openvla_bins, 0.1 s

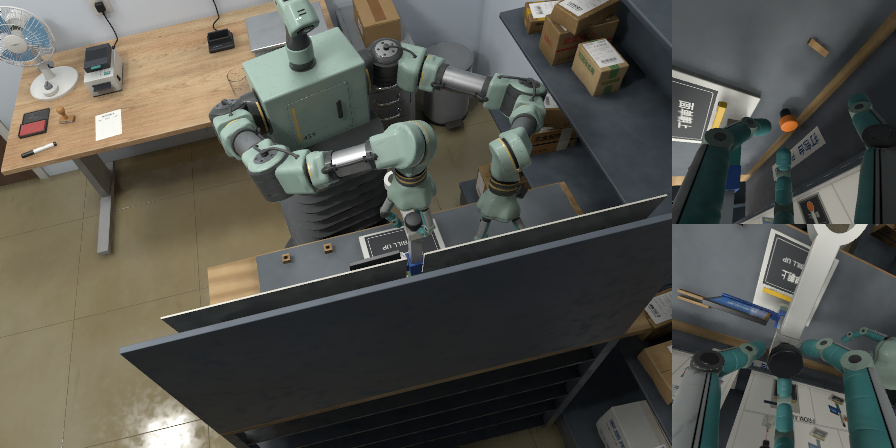R 164 -7 1134, 15 56 81, 99 -11 -11, 45, tips 0 -31 147, 27 15 147, -25 15 146. L 361 53 1255, -2 85 52, 94 19 -28, 73, tips 0 83 146, 21 -13 147, -22 -13 147. Base. Camera 2137, -12 -56 -82

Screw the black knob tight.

128 128 129 122 103 93 84 128 128 128 128 128 128 128 128 128 128 128 128 128 128 128 131 128 128 128 128 128 128 128 128 128 128 128 128
